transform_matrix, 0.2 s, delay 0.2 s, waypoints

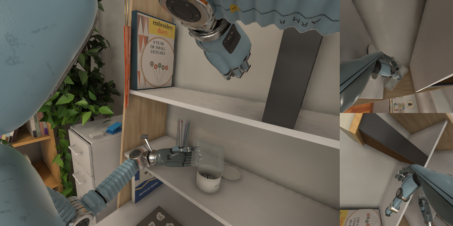R 461 10 523, 51 86 6, 79 -45 -42, 108, tips 16 23 126, 25 155 127, 7 155 127, -11 156 122, -28 156 103. L 551 88 167, -25 -79 55, -90 40 16, 0, tips 20 -83 125, 25 -100 125, 5 -96 122, -11 -109 123, -27 -112 106. Camera 68 -189 478, 73 62 -29, 66 -75 6
right matrix: 0.339 0.788 0.514 0.461 -0.262 -0.445 0.856 0.010 0.904 -0.425 0.056 0.523; gripper: 0.108; thumb: 0.016 0.023 0.126; index: 0.025 0.155 0.127; middle: 0.007 0.155 0.127; ring: -0.011 0.156 0.122; little: -0.028 0.156 0.103
left matrix: 0.347 -0.902 -0.255 0.551 0.457 0.400 -0.795 0.088 0.819 0.160 0.551 0.167; gripper: 0.000; thumb: 0.020 -0.083 0.125; index: 0.025 -0.100 0.125; middle: 0.005 -0.096 0.122; ring: -0.011 -0.109 0.123; little: -0.027 -0.112 0.106

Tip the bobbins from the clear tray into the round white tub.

right matrix: 0.338 0.789 0.514 0.461 -0.262 -0.445 0.856 0.010 0.904 -0.424 0.056 0.523
left matrix: 0.298 -0.911 -0.285 0.548 0.392 0.389 -0.834 0.099 0.870 0.137 0.473 0.177; thumb: 0.021 -0.102 0.116; index: 0.023 -0.088 0.121; middle: 0.005 -0.089 0.119; ring: -0.011 -0.109 0.122
